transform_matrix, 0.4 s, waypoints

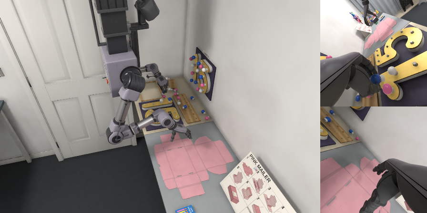R 295 -303 964, 1 -11 -99, 100 8 0, 96, tips 15 -12 123, 26 105 124, 5 106 125, -16 106 122, -40 102 103. L 379 278 938, 22 -5 -97, -18 98 -9, 23, tips 15 -26 124, 22 -64 125, 5 -64 125, -12 -42 56, -28 -39 51. Base. Camera -141 -1256 2082, 23 74 -63, 95 -32 -2
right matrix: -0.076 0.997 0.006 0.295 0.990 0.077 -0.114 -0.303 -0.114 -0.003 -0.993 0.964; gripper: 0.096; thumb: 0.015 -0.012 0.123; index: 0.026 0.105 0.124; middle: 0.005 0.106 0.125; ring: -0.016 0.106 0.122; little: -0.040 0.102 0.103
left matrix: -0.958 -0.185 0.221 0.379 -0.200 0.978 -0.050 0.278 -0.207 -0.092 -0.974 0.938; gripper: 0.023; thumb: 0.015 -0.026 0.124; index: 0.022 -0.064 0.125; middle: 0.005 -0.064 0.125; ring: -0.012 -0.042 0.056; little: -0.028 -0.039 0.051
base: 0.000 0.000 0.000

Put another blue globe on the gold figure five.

right matrix: -0.076 0.997 0.006 0.295 0.991 0.077 -0.114 -0.303 -0.114 -0.003 -0.994 0.965
left matrix: -0.798 -0.014 0.603 0.399 -0.040 0.999 -0.031 0.177 -0.602 -0.049 -0.797 0.935; gripper: 0.008; thumb: 0.017 -0.044 0.119; index: 0.021 -0.055 0.122; middle: 0.005 -0.056 0.122; little: -0.027 -0.039 0.052
